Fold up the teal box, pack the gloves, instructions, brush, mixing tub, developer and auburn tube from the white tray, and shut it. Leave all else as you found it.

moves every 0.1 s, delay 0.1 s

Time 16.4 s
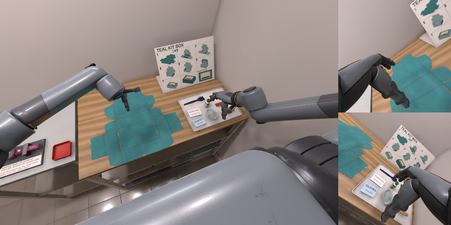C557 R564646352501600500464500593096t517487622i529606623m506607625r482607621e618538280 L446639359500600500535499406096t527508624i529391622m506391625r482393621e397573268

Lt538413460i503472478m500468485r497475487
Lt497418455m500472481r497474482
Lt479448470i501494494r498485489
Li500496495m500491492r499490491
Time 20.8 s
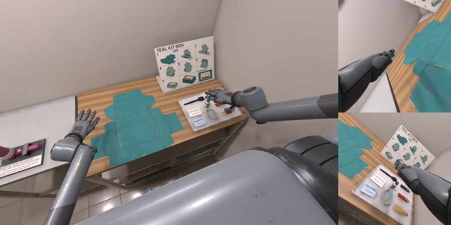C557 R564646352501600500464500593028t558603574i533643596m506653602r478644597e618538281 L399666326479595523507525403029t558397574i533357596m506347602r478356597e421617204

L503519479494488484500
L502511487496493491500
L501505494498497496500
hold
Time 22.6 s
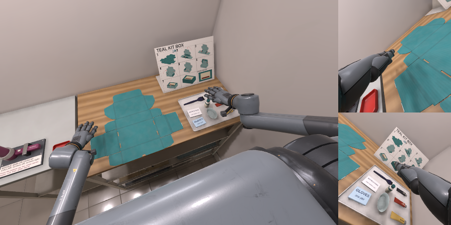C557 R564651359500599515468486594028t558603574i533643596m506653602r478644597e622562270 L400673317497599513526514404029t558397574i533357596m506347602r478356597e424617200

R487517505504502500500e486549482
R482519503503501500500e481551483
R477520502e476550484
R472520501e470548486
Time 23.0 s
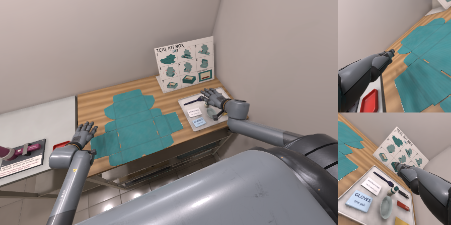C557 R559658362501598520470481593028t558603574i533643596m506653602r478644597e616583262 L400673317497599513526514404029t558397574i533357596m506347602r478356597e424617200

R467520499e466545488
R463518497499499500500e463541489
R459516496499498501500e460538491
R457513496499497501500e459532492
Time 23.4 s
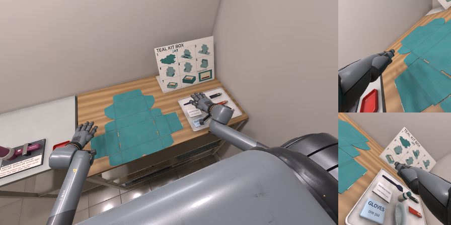C557 R546667361501598520470482593028t558603574i533643596m506653602r478644597e601603257 L400674317496599513526514404029t558397574i533357596m506347602r478356597e424617200

R456511495498496501500e459528494
R455508494497496501500e460523495
R457505494498496501500e463519496
R460502495498495502500e466514497
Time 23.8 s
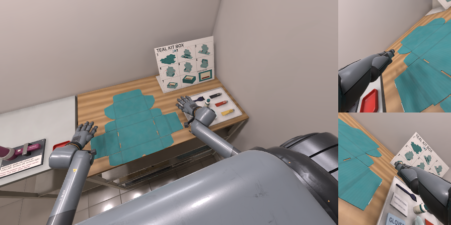C557 R527673359498599516465484592028t558603574i533643596m506653602r478644597e583615255 L400674317497599513526514405029t558397574i533357596m506347602r478356597e424617200

R465501494498496502500e470510497
R470500495499496501500e475507498
R476499496499497501500e480506498 L500500500
R483499497499498501500e486504499
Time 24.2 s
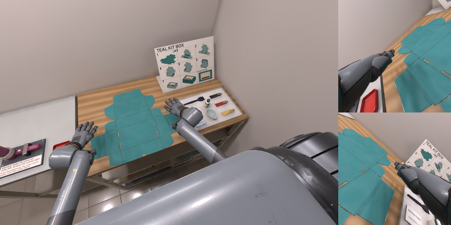C557 R511674357495599514459486590028t558603574i533643596m506653602r478644597e570620254 L400674317497599513526514405029t558397574i533357596m506347602r478356597e424617200

R490499498e492502499
Re497500500
hold
hold
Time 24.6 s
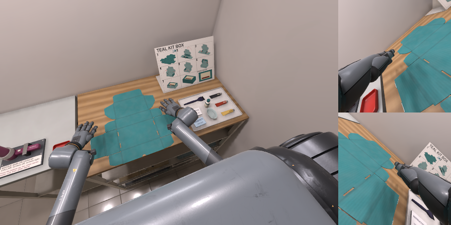C557 R506673356495599512458486590028t558603574i533643596m506653602r478644597e566621253 L400674317497599513526514404029t558397574i533357596m506347602r478356597e424617200

hold
R502508501 L501508500
R504517501 L502517500
R505525501 L502525501
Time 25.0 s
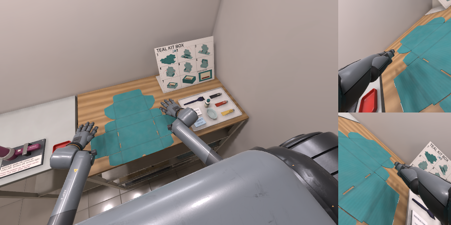C557 R506676356494599512458486590028t558603574i533643596m506653602r478644597e566621254 L400676317497599513526514404029t558397574i533357596m506347602r478356597e424617201

R507531501500499501500e502500503 L503530501500500501500
R507532500e505499506 L503531500
R507530499e502499506 L503530499
R505526498e497501503 L502526498
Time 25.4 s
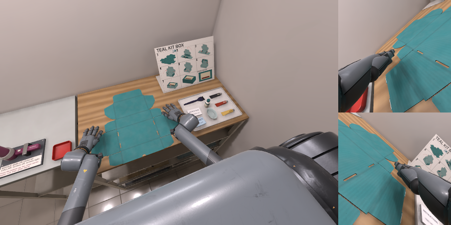C557 R509689356494599512457486589028t558603574i533643596m506653602r478644597e566621255 L402689317496599513526514404029t558397574i533357596m506347602r478356597e428619204

R502523497e494502501 L501523497
R500520497e496501503 L501520497
R500516497e500500505 L500516498
R501510498m500501498e501500503 L500509499
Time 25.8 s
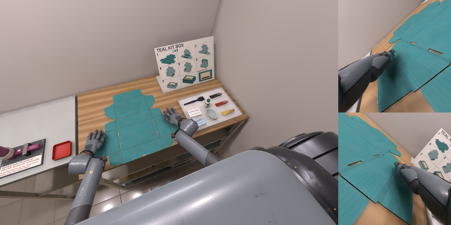C557 R510698356493599513457485589029t558603574i533643596m506655600r478645597e565622257 L402699316496599513526514404029t558397574i533357596m506346601r478356597e431621207

Re500500502 Lm500503504
R501505499m500498502r500498502 Lm500504504
Ri500499501m500496505
R501504498r500497503 L500503498m500503503
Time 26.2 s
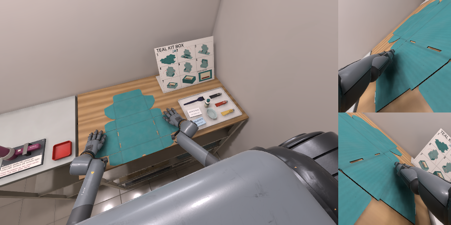C557 R510699356493599515457484589030t558603574i534644595m506656597r478646595e564622257 L402700316495599515526516405030t558397574i533357596m506345599r478356597e432621208

R503502494i500498502 L502503494
R505500488m500495506 L504502488m500504504
R508500482i500498503m500494506r500497504 L506502482r500501501
R509501478i500498502m500494507 L508502478i500501501
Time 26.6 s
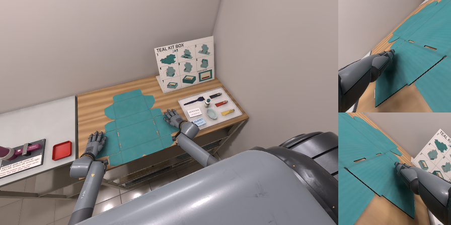C557 R511699352493599514457484589029t558603574i533643596m506655599r478644596e566621254 L404700313495599515526516405030t558397574i533356595m506345598r478355596e433621205

R510502475 L509503474
R511503473m500495506 L510503472m500504504r500501501
R512503471m500494506 L510503471498501499500i500502502m500503504
R512503471i500499501m500494507 L510503471m500505506
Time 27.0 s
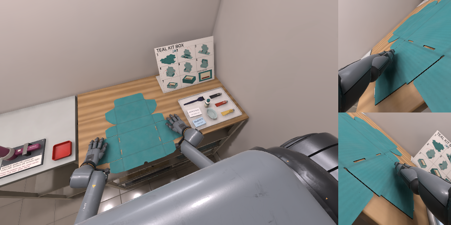C557 R515699342493599514457484589028t558603574i533642597m506654600r478644598e569620245 L407700303495599515526516405029t558397574i533356595m506346599r478356597e437619196

R511503471 L510503471m500506507
R511504472498501499500i500499501 L511503471m500505506
R511504474i500500501r500499501 L510503473m500505506
R510503476m500494507 L509503476i500502502m500505506
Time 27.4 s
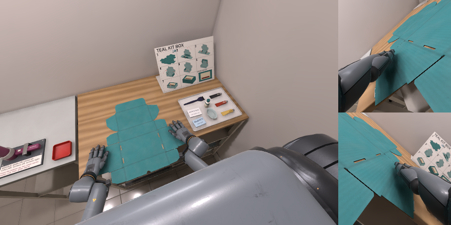C557 R519699331493599515457484589028t558603574i533642597m506654601r478644598e570617234 L412699291496599515525516405029t558397574i533357596m506345599r478356597e441616186

R508503480 L507503480m500506507r500501502
R506503485i500499501 L505503484m500507508
R504503491i500498501m500493507 L502503490i500502502
Rr500501500 Li500502502m500507508
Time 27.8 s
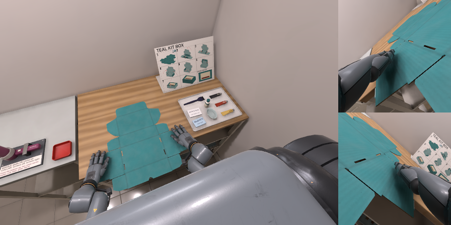C557 R522699324493599515457484589028t558603574i533642597m506654601r478643598e571614227 L414699284495599515525516405029t558397574i533358597m506346600r478356597e445614180

Ri500500499 L500504498i500502502r500502502
Ri500501499 Li500502503m500507508
R501502499 L500502498
R501494501r500500499 L499495500i500501502m500507508r500500499
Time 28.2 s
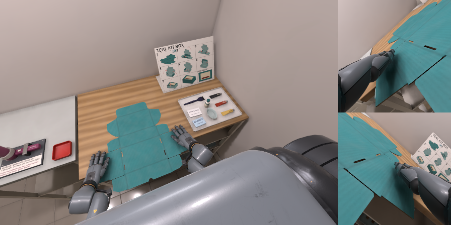C557 R522699323493599515457484589028t558603574i533642597m506653601r478644597e571614226 L414699284495599516525516405028t558397574i533358598m506346601r478357598e445613180

R500485502 L499487504i500500501r500500499
R500479501499499500500r500500499 L500480508498502499500i500499498m500506506r500499498
R502478497500497501500m500502498 L502476513498506499500i500499498m500500499r500499499
R504483488500494501500m500505495 L507480517498511499500i500500499m500496495
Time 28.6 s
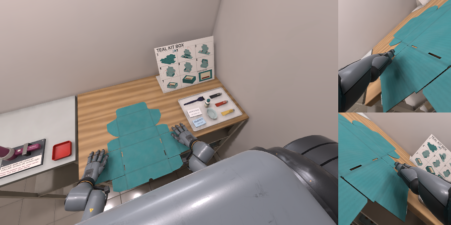C557 R522692323493599514456485589025t558603574i533642597m506647607r478644597e575612226 L414693286497599514523514404024t558397574i533359599m506354609r478357597e442612178

R506488479501491502500m500505495 L511485519498515498500i500501500m500494493
R509493469502488503500 L513490519497517498500i500497496
R511496462502485503500m500501498 L514494518497517498500
R513497458503484504500 L514495518497517497500m500499499
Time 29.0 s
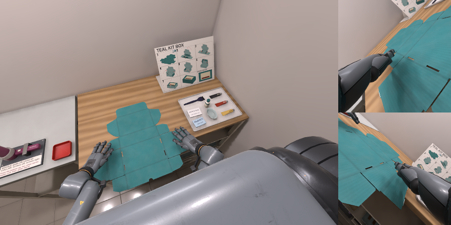C557 R525687312488598514444481580027t558603574i533642597m506652602r478644597e588605223 L419687294501599510501510401026t558397574i533362602m506348602r478356597e423609181

R513497457503483504500 L514495518497517497500
R510500457503483504500 L513495518498517497500
R506503459503483504500 L513495518498517497500
R501507459502482504500 L513495518497517498500
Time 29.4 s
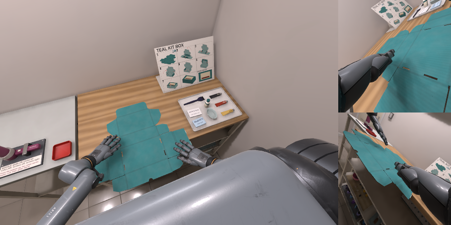C557 R529686294479597515426474562028t558603574i533642597m506652601r478644597e600592221 L425685302507600505475507403027t558397574i533360600m506347601r478356597e404604194

R497510460502482504500 L513495519497517498500
R493514462503483504500 L514495519497517497500
R488517463503483504500 L514495519497517497500
R486519464502483504500 L513495519498517498500i500501500
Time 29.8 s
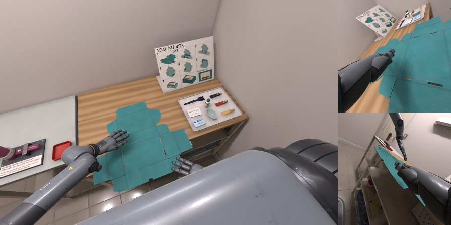C557 R526691276469594512414467539028t558603574i533642597m506652601r478644597e605588223 L432683309510599498451504413027t558397574i533360600m506347601r478356597e391597211

R486520467502484504500e493515510 L513494519498517498500i500497496
R488524477502488505500e488519508 L514495519497516497500
R490528486502492507500 L514495519497516497500
R492530495501495508500 L515494519497517498500
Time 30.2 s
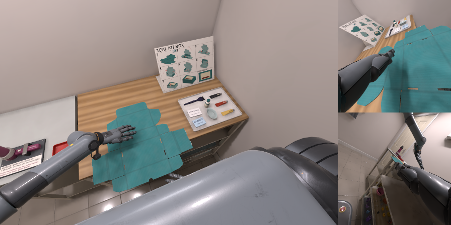C557 R521701264461592509411460519028t558603574i533642597m506652601r478644597e602595227 L438681318512599492430503428027t558397574i533360601m506347601r478356597e388592229

R493530500501497508500 L515494518497517498500
R491524505501498506500 L513496515498514498500
R487515508500499503500 L510497512498511498500i500501500
R482507511500500501500 L507497510498510499500i500497496
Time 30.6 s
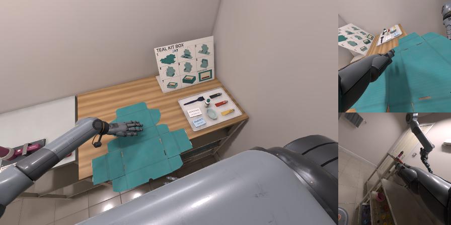C557 R516712264451587509415450514028t558603574i533642597m506652601r478644597e592606233 L444678324512598486416503446027t558397574i533360600m506347601r478356597e392592243

R480501513 L506497509499508499500
R481499513 L504498505
R484499511 L501499502500501500500
R491500506r500499501
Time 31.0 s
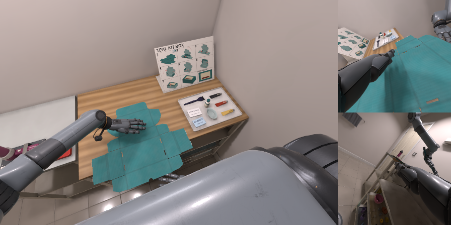C557 R508713270450586509415450515028t558603574i533642597m506652601r478644597e588610237 L446677327512598483411503455027t558397574i533360600m506347601r478356597e396593250

Li500501500
Rr500501500 Li500497496
Rr500501500
hold
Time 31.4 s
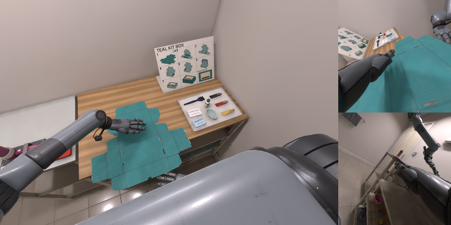C557 R507713271450586509415450515028t558603574i533642597m506652601r478645597e587611238 L446677327512598483411503455026t558397574i533361601m506347601r478356597e396593250

Li500497496
Lt510507504i500502502m500502502
Lt523532520i498513512m500512511r501505506
Lt515562538i497523517m500526518r501512511
Lt481585545i497523516m500531517r503527519
